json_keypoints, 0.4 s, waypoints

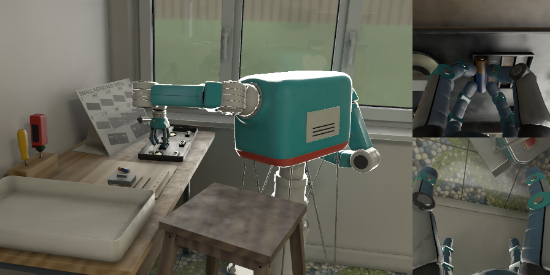R 152 -253 553, -2 2 -100, 99 13 -2, 126, tips 0 -73 123, 72 0 123, 0 72 123, -72 0 123. L 532 256 756, 0 -1 -100, 100 -1 0, 21, tips 0 17 122, 18 0 122, 0 -18 123, -19 0 122. Base. Camera -889 1157 1291, 74 -61 -29, -63 -78 3
{"right": {"points": [155.0, -255.7, 673.0, 79.8, -262.5, 554.5, 224.6, -243.1, 551.6], "thumb": [0.0, -72.6, 123.2], "index": [72.4, 0.0, 123.3], "middle": [0.0, 72.4, 123.3], "ring": [-72.4, 0.0, 123.3]}, "left": {"points": [532.7, 258.0, 876.1, 553.2, 256.4, 756.1, 511.8, 256.6, 756.1], "thumb": [0.0, 17.2, 122.4], "index": [17.6, 0.0, 122.4], "middle": [0.0, -17.6, 123.0], "ring": [-18.5, 0.0, 122.5]}, "base": [0.0, 0.0, 0.000]}

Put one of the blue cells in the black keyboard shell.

{"right": {"points": [155.2, -255.7, 673.0, 79.9, -262.5, 554.6, 224.6, -243.1, 551.6]}, "left": {"points": [533.1, 257.8, 887.6, 554.1, 256.2, 767.6, 511.6, 256.4, 767.6], "thumb": [0.0, 16.9, 122.3], "index": [18.3, 0.0, 122.4], "middle": [0.0, -18.8, 123.0], "ring": [-18.1, 0.0, 122.3]}, "base": [0.1, 0.0, 0.000]}
